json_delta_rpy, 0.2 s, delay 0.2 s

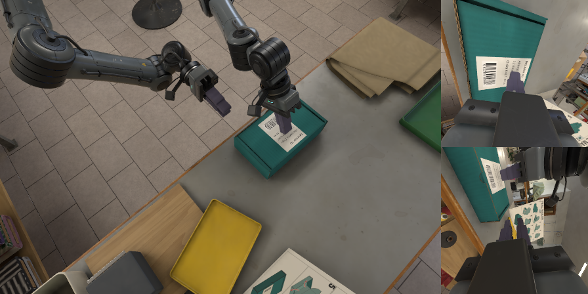R 598 -57 127, 98 0 -18, 18 -1 98, 14. L 737 39 93, 44 -1 -90, 90 0 44, 0. Base. Camera 900 -282 722, -35 22 -91, 65 76 -6

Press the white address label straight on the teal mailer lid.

{"right": {"position": {"x": -0.4, "y": -2.3, "z": 0.4}}, "left": {"position": {"x": -1.5, "y": -0.3, "z": 2.8}}}
